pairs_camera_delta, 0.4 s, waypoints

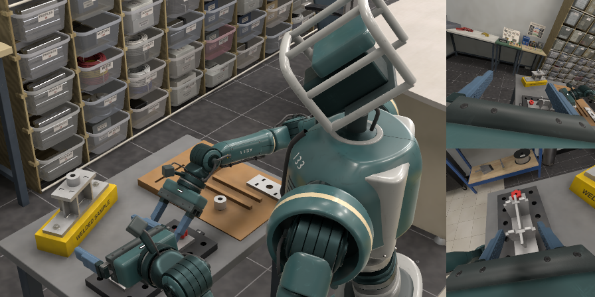R -145 202 1629, -49 86 -12, -76 -35 55, 68. L -196 155 1178, -68 -22 70, 72 -40 57, 110. Base. Camera 1124, 0 -84 -54

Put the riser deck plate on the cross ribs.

R: position x=+6 y=-36 z=-14 | base forward=+0 left=+0 turn_left=+0.0
